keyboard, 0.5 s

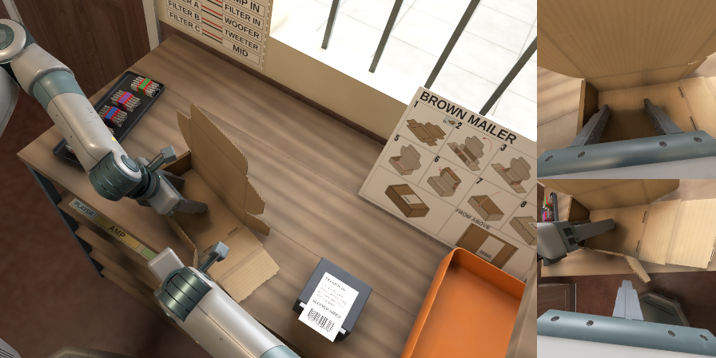R -116 853 318, -23 86 46, 63 49 -61, 0. L -101 869 520, 43 82 37, 66 0 -75, 80. Base. Camera 888, 8 83 55, 100 -10 0

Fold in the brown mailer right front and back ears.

R> a10 w65 e5 L> d9 f1 w60 e5
